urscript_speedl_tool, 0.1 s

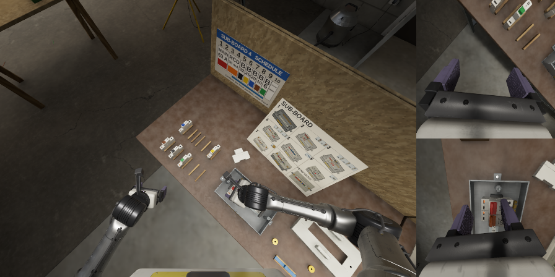R 110 758 47, -32 93 19, 53 0 85, 56. L -234 716 48, 6 90 42, 99 0 -13, 94. Base. Head 0 69. Camera 891, 0 93 36, 100 0 0

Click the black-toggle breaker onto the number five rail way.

speedl(in_tool([0.000, 0.000, 0.000, 0.00, 0.00, 0.00]), a=5) # right
rq_move(104) # right
speedl(in_tool([0.000, 0.000, 0.000, 0.00, 0.00, 0.00]), a=5) # left
rq_move(0) # left
set_base([-0.020, 0.022, 0.55])
set_head([0.00, 0.00])
